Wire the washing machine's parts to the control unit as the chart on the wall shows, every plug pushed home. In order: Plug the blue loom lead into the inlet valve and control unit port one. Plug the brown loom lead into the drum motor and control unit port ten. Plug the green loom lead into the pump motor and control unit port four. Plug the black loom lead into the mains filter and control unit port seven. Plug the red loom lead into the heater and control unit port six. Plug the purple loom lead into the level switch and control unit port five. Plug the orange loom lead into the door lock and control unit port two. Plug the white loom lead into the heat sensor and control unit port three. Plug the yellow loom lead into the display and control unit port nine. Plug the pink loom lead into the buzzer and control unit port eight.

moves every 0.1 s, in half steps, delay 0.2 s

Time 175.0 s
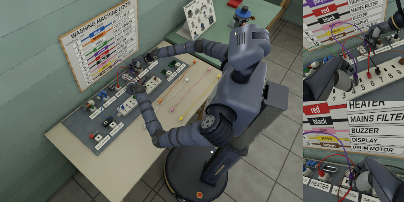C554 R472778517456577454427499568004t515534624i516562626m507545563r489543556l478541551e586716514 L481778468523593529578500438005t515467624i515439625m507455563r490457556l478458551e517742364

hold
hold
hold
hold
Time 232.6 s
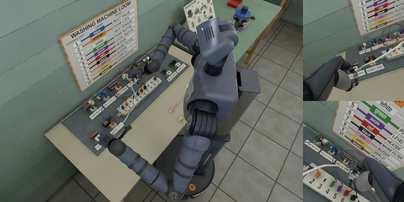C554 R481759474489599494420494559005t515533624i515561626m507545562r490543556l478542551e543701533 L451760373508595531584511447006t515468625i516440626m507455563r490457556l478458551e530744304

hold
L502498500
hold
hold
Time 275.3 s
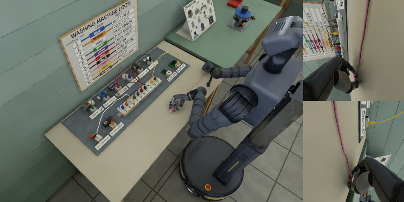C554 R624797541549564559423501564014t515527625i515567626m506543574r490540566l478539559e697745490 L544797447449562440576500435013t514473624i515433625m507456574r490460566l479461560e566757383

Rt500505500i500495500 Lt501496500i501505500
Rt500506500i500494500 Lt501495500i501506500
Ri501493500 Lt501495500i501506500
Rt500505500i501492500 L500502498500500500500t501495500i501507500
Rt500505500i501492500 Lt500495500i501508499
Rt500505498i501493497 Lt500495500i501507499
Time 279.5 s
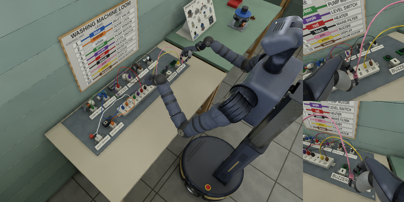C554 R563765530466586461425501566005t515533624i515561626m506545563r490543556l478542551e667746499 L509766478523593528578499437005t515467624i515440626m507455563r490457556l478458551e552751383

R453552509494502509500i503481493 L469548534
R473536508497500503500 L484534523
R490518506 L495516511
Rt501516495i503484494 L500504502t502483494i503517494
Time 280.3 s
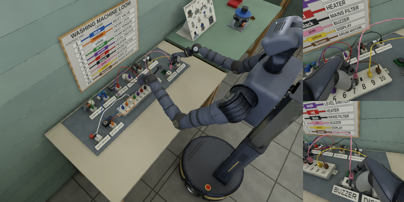C554 R546779532459578453425501566005t515533624i516560626m506545563r490543556l478542551e652746496 L499779489523593528578500437005t515467624i515440626m507455563r490457556l478458551e546745391

Rm500500501
hold
hold
hold
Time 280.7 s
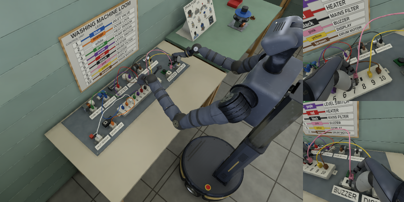C554 R546779532458577453425500566006t515532624i515560625m506545562r490543556l478542551e652746496 L499779489523593528578500437005t515467624i516439626m507455563r490457556l478458551e546745391

hold
hold
hold
hold
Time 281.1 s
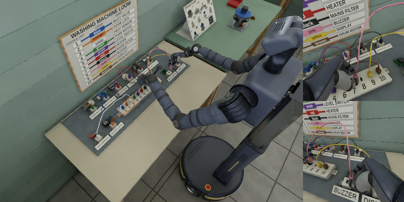C554 R546779532458578453425500566006t515532624i515560625m506545563r490543556l478542551e652746496 L499779489523593528578500437005t515467624i516439626m507455563r490457556l478458551e546745391

hold
hold
hold
hold
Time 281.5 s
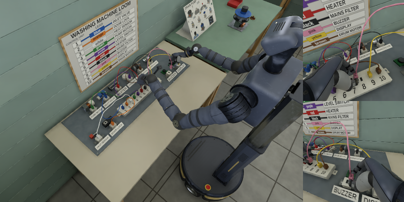C554 R546779532458577453425500566006t515532624i515560625m506545563r490543556l478542551e652746496 L499779489523593528578500437005t515467624i516439626m507455563r490457556l478458551e546745391

hold
hold
hold
R497502495 L503500503
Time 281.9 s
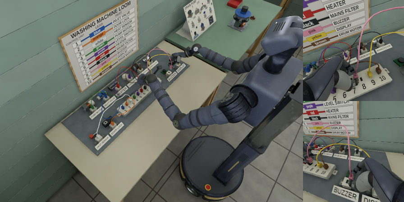C554 R546779532458577453425500566006t515532624i515560625m506545563r490543556l478542551e652746496 L499779489523593528578500437005t515467624i516439626m507455563r490457556l478458551e546745391

R494504490 L508502508e494496499
R489506485500498498500 L513506513501502502500e493496496
R487508485 L513506515503502503500e497498497
R489512487 L513510513503502503500e502502500
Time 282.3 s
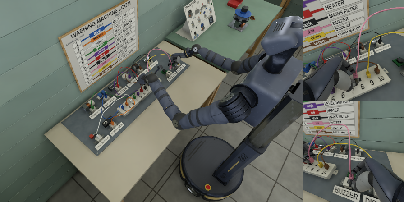C554 R545779530458578453425500566006t515532624i515560625m506545563r490543556l478542551e652746496 L500779491523593528578500437005t515467624i516439626m507455563r490457556l478458551e546745391

R492514490498500500500 L510510511
R496512493 L507510506
R497506497 L503506503
R498504500
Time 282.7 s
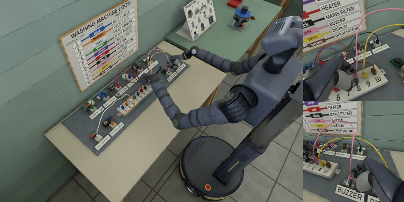C554 R543782528460578452425502566006t515532624i515560625m506545563r490543556l478542551e650746494 L503781493521593529577503436005t515467624i516439626m507455563r490457556l478458551e546745391

hold
hold
hold
hold
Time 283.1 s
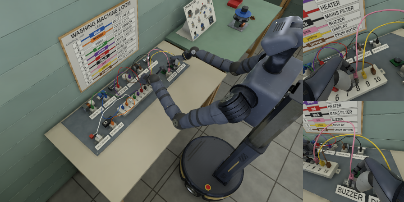C554 R543783528459578452425502566006t515532624i515560625m506545563r490543556l478542551e650746494 L503782494521593529577503436005t515467624i516439626m507455563r490457556l478458551e546745392

hold
hold
Rt501511497i502489497 L500504500500498502500t502489497i501512496
R500504500502498499500t501513496i502487496 L500506498501496502500t502487496i502515495e498500493
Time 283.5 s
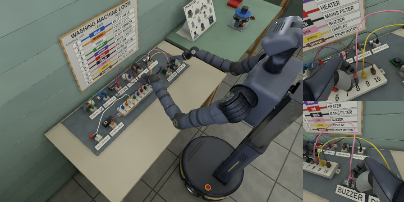C554 R543783528459578452425502566006t515532624i515560625m506545563r490543556l478542551e650746494 L503782494521593529577503436005t515467624i516439626m507455563r490457556l478458551e546745392

R500508500i502486495 L500508498t502486496e496500493
R500508498 L499508498500498500500e499500498
R500506498 L499508498
R502506500 L497506495
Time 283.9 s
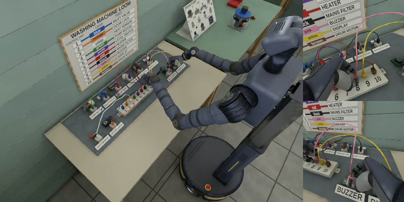C554 R543784528460578452424501565005t515532624i516560625m506545563r490543556l478542551e649746494 L503783493520593530578504437005t516467624i516440626m507455563r490457556l478458551e546745390

R500508500t502515495i503485495 L496508493t501483495i503518494
R500508498t502518494i503483494 L494510492t500481494i503521492
R500510498t502520493i504480492 L494512492t501479492i504524490
R500512498t502522492i504477491 L496514491t501476490i505527488
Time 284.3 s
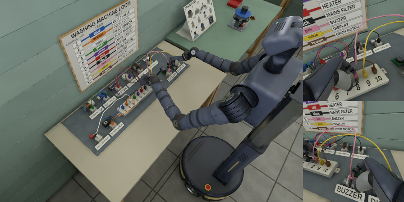C554 R543784528460578452424501565005t515533624i516560625m506545563r490543556l478542551e649746494 L502783493520593531578504438004t517467624i516439626m507455563r490457556l478458551e546745390

R500514498t502525491i503474489 L496516491t502473489i506529487
R500514498t501528489i497473487 L496518493t502473488i506530486
Rt508526489i494476487
Rt513525489
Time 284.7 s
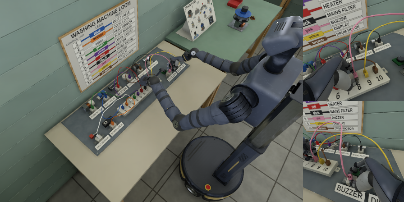C554 R543785527460578452424501565000t510536623i523557625m506545563r490543556l478542551e649747494 L502784492519593531578505437003t517466624i515440626m507455563r490457556l478458551e546745389

Rt515526489i503475488
Rt515528488i502477489
hold
hold
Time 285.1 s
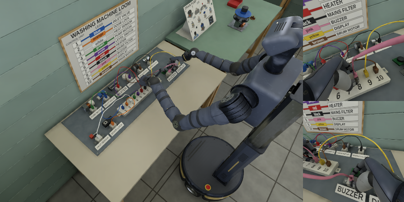C554 R543785527459578452424500565004t511531624i517556624m506545563r490543556l478542551e649747494 L501784492519593531578505437003t517466624i516440626m507455563r490457556l478458551e546745389

hold
Rt506529488i502474488
hold
hold
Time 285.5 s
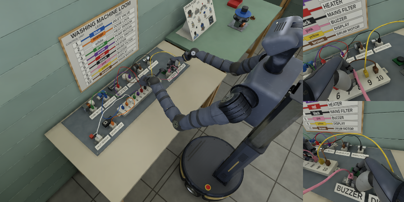C554 R543786527460578452424500565004t516533624i519559625m506545563r490543556l478542551e649747494 L501784492519593531578505437003t517466624i516440626m507455563r490457556l478458551e546745389

hold
hold
hold
hold
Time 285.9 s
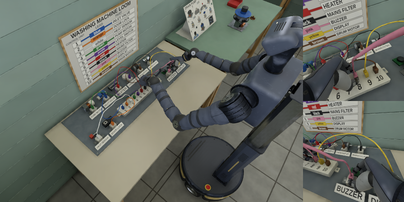C554 R543785528459578453424500565004t516533624i517560626m506545563r490543556l478542551e649747494 L501784492519593531578505437003t517466624i516440626m507455563r490457556l478458551e546745389

hold
hold
hold
hold
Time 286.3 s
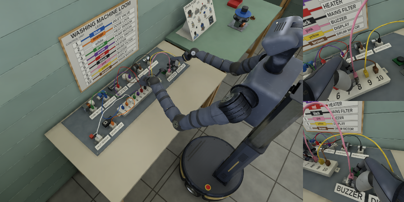C554 R543785528459578453424500565004t516533624i517560626m506545563r490543556l478542551e649747494 L501784492519593531578505437003t517466624i516440626m507455563r490457556l478458551e546745389

hold
hold
hold
hold
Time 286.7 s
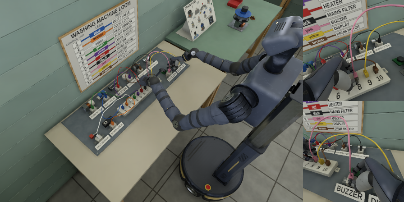C554 R543785528459578453424500565004t516533624i517560626m506545563r490543556l478542551e649747494 L501784492519593531578505437003t517466624i516440626m507455563r490457556l478458551e546745389

hold
R500508498 L499516494498506500500
R499510498 L499518494498512500500
R500512498 L498520493496510499500
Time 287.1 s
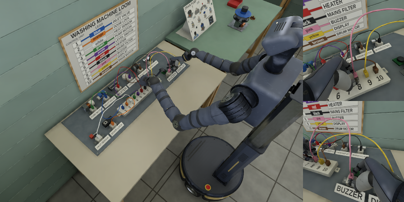C554 R543785528460578453424500565004t516533624i517560626m506545563r490543556l478542551e649747494 L502784492520593531578505437003t517466624i516440626m507455563r490457556l478458551e546745389

R502516499 L499522494
R503518497 L501522494
R503522497 L501524494
R503524497 L501528494
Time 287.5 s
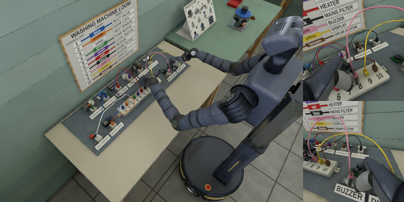C554 R543786528459578453424500565004t517533624i516560626m506545563r490543556l478542551e649746494 L501784492521593530574505433003t517466624i516440626m507455563r490457555l478458551e544744389

R503528495t505527489 L501530494
R503530495 L501532494
R505532495 L501534494
hold
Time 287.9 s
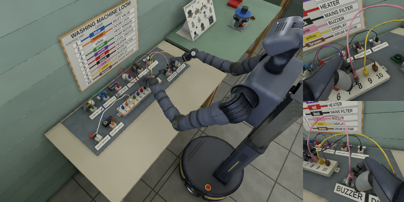C554 R543786528459578453424499565004t518534624i517560626m506545563r490543556l478542551e649746493 L501785492520593530574506433003t518466624i516439626m507455563r490457555l478458551e544744389

Rt500526489i504471487
R503530495
hold
hold
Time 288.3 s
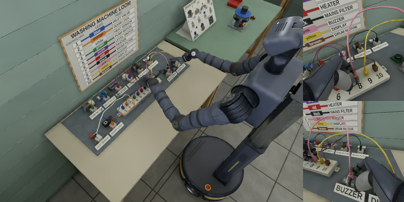C554 R543787528458578453424499565003t518535624i517561626m506545563r490543556l478542551e649747493 L501785492520593531574506433003t518466624i516439626m507455563r490457555l478458551e544745389

R501522496 L502532492
hold
hold
hold
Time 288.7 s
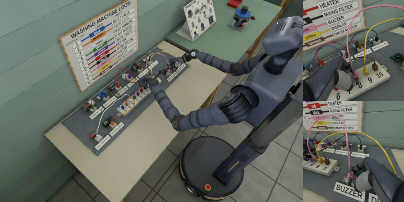C554 R543788527459578453424500565003t517535624i517561626m506545563r490543556l478542551e649747493 L501786491520593530574506433003t518465624i515439626m507455563r490457555l478458551e544745389

hold
Rt503526489
hold
hold
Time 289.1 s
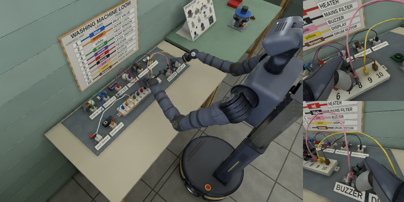C554 R543788527459578453424500565003t517535624i517561626m506545563r490543556l478542551e649747493 L501786491520593530574506433003t518465624i515439626m507455563r490457555l478458551e545745389

hold
hold
hold
R501514496t502522491i502474489 L501518496497500497500
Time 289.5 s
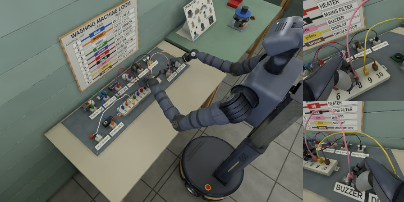C554 R543788527459578453424500565003t517535624i517561626m506545563r490543556l478542551e649747493 L501786491520593530574506433003t518465624i515439626m507455563r490457555l478458551e545745389

R500508498500500498500t501510497i500489496 L500512498498500500500t500479492i505525490m500500502r499501502l500500501
R500506498t500499500i499500500 L500508498t498494498i501509496m500501505r500502506l500501503
R500502498500498500500t499498500i499502500 L500504498500500500500t497506500i500495499m500500506r500503510l500501505
R500502498t500497500i500503500 Lt498509500i500492499m499501508r500502509l501502507
R500500500t500496500i500503500 L500504500t498509501i500492500r500501507l501502506
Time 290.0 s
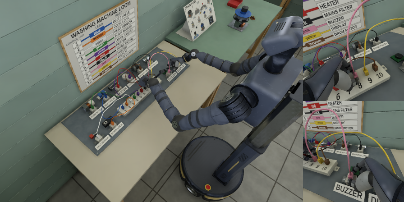C554 R543787528459578453424499565005t518534624i518562626m506545563r490543556l478542551e650747493 L501785492520593530574506433004t517466624i515439626m507456565r490458556l478459552e545745388

Rt499494500i498506499m500499504r500499504l501498502 Lt499505501i500495501m500501504r500499505l501501505
R500498502i498504499m500500506l500499503 L502502500t500501500i500499500m500500502r500500505l501500503
R504490507t498497500i498502499m500500506r501497504l501498505 L499492498r500499504
R511478515m500500506r500499505l500499504 L496476491
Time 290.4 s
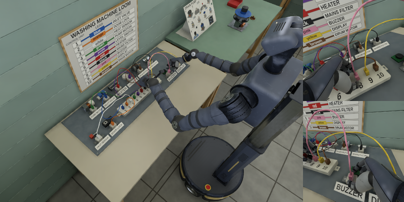C554 R544787527459578453424500565012t517529624i517567626m506545564r490542557l478542552e650747493 L501785491519593530574507433017t515476625i515431625m506457573r490460565l479461560e545745388

R521460526i499499500m500500502r500499505l500500503 L490450483
R529444534m500500502r500501503l500500502 L483428475r499500500
R536434539t500499500m500500502r500500502l500500502 L483414469r500500498l500500499
R538432538502500499500 L490414467r500500498
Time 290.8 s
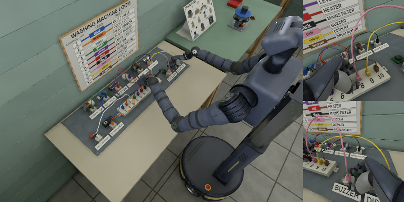C554 R546782530459578453424500565016t515526624i515569625m506544571r490540564l478540557e652746495 L500779489520593530574506433016t515475624i516431625m506457574r490459569l479461561e543744386

R542434529503502497500 L504426458l500500499
R548438516505502495500m500499501r500500501l501499501 L521444447499502498500l500500499
R555450493505500495500 L542468438
R564464474506500493500 L559484434498502500500
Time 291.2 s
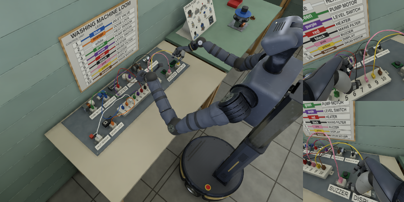C554 R554768538460579454425500566016t515525624i515569625m506544573r490540565l478540559e658743501 L498761482520593531574506433016t515475624i516431625m506456574r490459567l479461560e538742380

R568480459508500494500 L570496432496502499500
R568490450508500494500 L568500432
R566496450508502492500 L547506433497500497500
R562498457511502488500 L523510438497502497500
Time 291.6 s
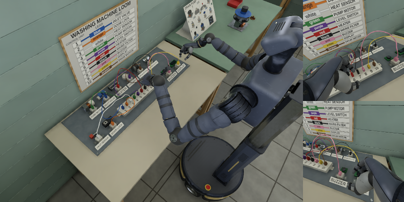C554 R568760534463584459425499566016t515525624i515569625m506543574r490540566l479539560e672744501 L510756468520594529573505432016t515475624i516431625m506456574r490459567l479461560e541745367

R547500468514502485500 L502512449497504497500e499490446
R531500481516504483500 L490512465497502497500e492486463
R517500490514504485500 L486510480497502497500e494490482
R507500496509502490500 L492508492497502497500
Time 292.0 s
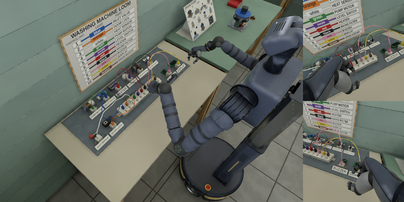C554 R581759525469590468426499568016t515525624i515569625m506543574r490540566l479539560e685744498 L516758454521594527573503431016t515475624i516431625m506456574r490459567l479461560e544745353

R504500499505500495500 L497504497
R502500500
hold
hold
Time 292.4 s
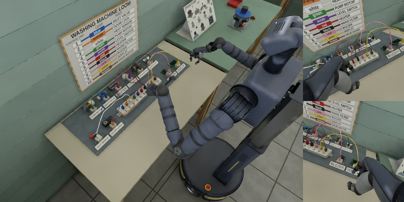C554 R584759524476594476428499569016t515525624i515569625m506543574r490540566l479539560e686744498 L514759451523594525572500431016t515475624i516431625m506456574r490459567l479461560e543744351

hold
hold
hold
hold
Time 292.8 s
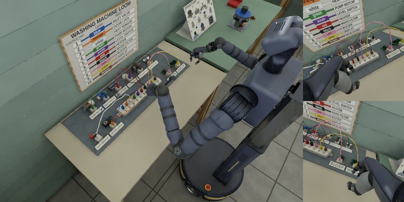C554 R584759524476594476428500569016t515525624i515569625m506543574r490540566l479539560e686744499 L514759451523594525572500431016t515475624i516431625m506456574r490459567l479461560e543744351

hold
hold
hold
hold
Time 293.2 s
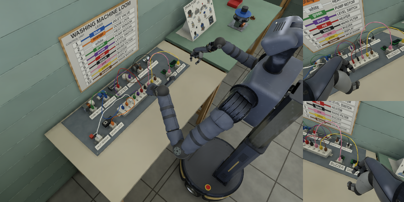C554 R584759524476594476428499569016t515525624i515569625m506543574r490540566l479539560e686744499 L514759451523594525572500431016t515475624i516431625m506456574r490459567l479461560e543744351

done
